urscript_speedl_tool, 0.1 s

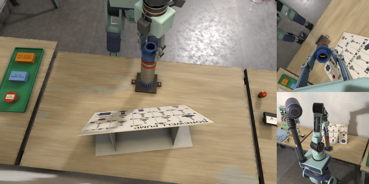R 47 519 385, 1 100 1, 73 0 -69, 59. Base. Camera 784, 1 92 40, 100 -1 0

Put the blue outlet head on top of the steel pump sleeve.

speedl(in_tool([-0.001, 0.004, 0.019, 0.00, 0.00, 0.00]), a=5)
rq_move(154)
set_base([0.000, 0.000, 0.00])
